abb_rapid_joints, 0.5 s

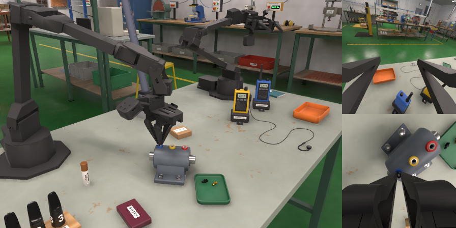R joints 41 11 101 0 68 129, 357 -211 893, 0 0 -100, 100 4 0, 6. L joints -83 -63 142 77 99 104, 258 477 1121, 94 -23 -25, -22 -97 8, 66. Camera 878 -609 1250, -70 59 -39, 65 76 0
T_ROB_R: MoveAbsJ [41.0,11.1,101.3,0.2,67.6,128.5], vmax, fine, tool0;
T_ROB_R: g_MoveTo 6.0;
T_ROB_L: MoveAbsJ [-82.7,-63.0,142.4,76.7,98.8,103.7], vmax, fine, tool0;
T_ROB_L: g_MoveTo 66.0;

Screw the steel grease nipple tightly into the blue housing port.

T_ROB_R: MoveAbsJ [41.3,10.9,101.6,0.1,67.4,172.2], vmax, fine, tool0;
T_ROB_R: g_MoveTo 0.0;
